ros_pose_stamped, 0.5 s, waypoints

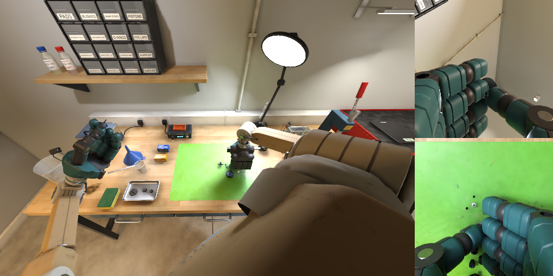R 278 -533 36, 1 -1 -100, -70 71 -1, 0, tips 0 -14 181, 43 8 184, 14 8 184, -14 8 184, -43 8 184. L 575 -65 410, -5 -74 67, -58 57 58, 0, tips 0 15 179, 43 -6 183, 14 -6 183, -14 -6 183, -43 -6 183. Camera 75 -64 731, 50 -51 -70, -72 -70 0
right_pose: {position: {x: 0.2780, y: -0.5333, z: 0.0360}, orientation: {x: -0.379, y: 0.925, z: -0.007, w: 0.002}}
right_gripper: {position: 0.0000}
right_thumb: {thumb_x: 0.0000, thumb_y: -0.0137, thumb_z: 0.1807}
right_index: {index_x: 0.0427, index_y: 0.0084, index_z: 0.1838}
right_middle: {middle_x: 0.0142, middle_y: 0.0084, middle_z: 0.1838}
right_ring: {ring_x: -0.0142, ring_y: 0.0084, ring_z: 0.1838}
right_little: {little_x: -0.0427, little_y: 0.0084, little_z: 0.1838}
left_pose: {position: {x: 0.5745, y: -0.0646, z: 0.4105}, orientation: {x: 0.380, y: -0.147, z: 0.270, w: 0.872}}
left_gripper: {position: 0.0000}
left_thumb: {thumb_x: 0.0000, thumb_y: 0.0152, thumb_z: 0.1795}
left_index: {index_x: 0.0427, index_y: -0.0058, index_z: 0.1827}
left_middle: {middle_x: 0.0142, middle_y: -0.0058, middle_z: 0.1828}
left_ring: {ring_x: -0.0142, ring_y: -0.0057, ring_z: 0.1827}
left_little: {little_x: -0.0427, little_y: -0.0057, little_z: 0.1827}

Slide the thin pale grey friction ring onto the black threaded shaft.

right_pose: {position: {x: 0.3382, y: -0.4937, z: 0.1239}, orientation: {x: -0.617, y: 0.785, z: -0.022, w: 0.046}}
right_thumb: {thumb_x: 0.0000, thumb_y: -0.0107, thumb_z: 0.1797}
right_index: {index_x: 0.0427, index_y: 0.0074, index_z: 0.1834}
right_middle: {middle_x: 0.0142, middle_y: 0.0074, middle_z: 0.1834}
right_ring: {ring_x: -0.0142, ring_y: 0.0074, ring_z: 0.1834}
right_little: {little_x: -0.0427, little_y: 0.0074, little_z: 0.1834}
left_pose: {position: {x: 0.5745, y: -0.0646, z: 0.4105}, orientation: {x: 0.380, y: -0.147, z: 0.271, w: 0.872}}
left_thumb: {thumb_x: 0.0000, thumb_y: 0.0104, thumb_z: 0.1776}
left_index: {index_x: 0.0427, index_y: -0.0039, index_z: 0.1818}
left_middle: {middle_x: 0.0142, middle_y: -0.0027, middle_z: 0.1817}
left_ring: {ring_x: -0.0142, ring_y: -0.0039, ring_z: 0.1818}
left_little: {little_x: -0.0427, little_y: -0.0039, little_z: 0.1818}
